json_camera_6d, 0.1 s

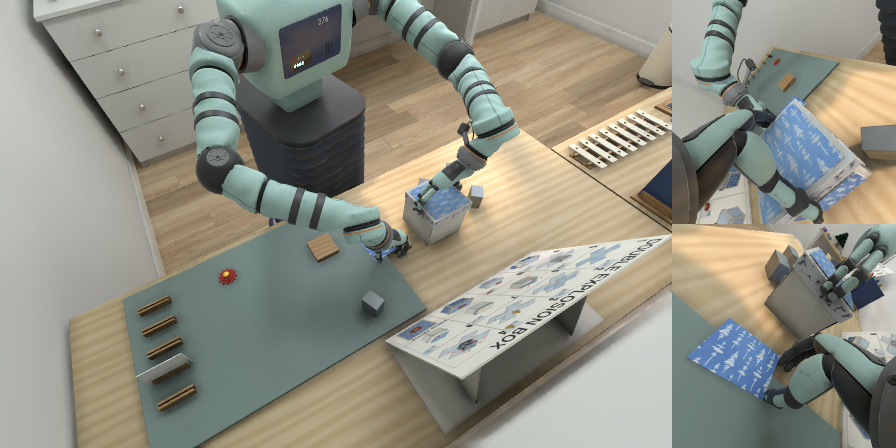R 127 75 835, -3 64 77, 91 -30 29, 36, tips 11 15 105, 18 63 105, 3 64 105. L 244 -58 829, 6 59 80, 87 -42 25, 81, tips 13 23 96, 18 -101 97, 3 -100 98. Base. Camera 740, -7 -59 -80
{"right": {"position": [0.127, 0.075, 0.835], "rotation": [-0.417, -0.707, 0.571, 0.909, -0.304, 0.286], "gripper": 0.036, "thumb": [0.011, 0.015, 0.105], "index": [0.018, 0.063, 0.105], "middle": [0.003, 0.064, 0.105]}, "left": {"position": [0.244, -0.058, 0.829], "rotation": [-0.486, -0.687, 0.541, 0.872, -0.423, 0.246], "gripper": 0.081, "thumb": [0.013, 0.023, 0.096], "index": [0.018, -0.101, 0.097], "middle": [0.003, -0.100, 0.098]}, "base": [0.000, 0.000, 0.000]}

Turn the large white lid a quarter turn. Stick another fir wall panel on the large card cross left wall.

{"right": {"position": [0.120, 0.066, 0.843], "rotation": [-0.420, -0.707, 0.569, 0.907, -0.308, 0.287], "gripper": 0.036, "thumb": [0.013, 0.015, 0.105], "index": [0.018, 0.063, 0.105], "middle": [0.003, 0.064, 0.105]}, "left": {"position": [0.244, -0.058, 0.829], "rotation": [-0.486, -0.687, 0.541, 0.872, -0.423, 0.246], "gripper": 0.081, "thumb": [0.012, 0.023, 0.096], "index": [0.017, -0.098, 0.098], "middle": [0.003, -0.099, 0.098]}, "base": [0.000, 0.000, 0.000]}
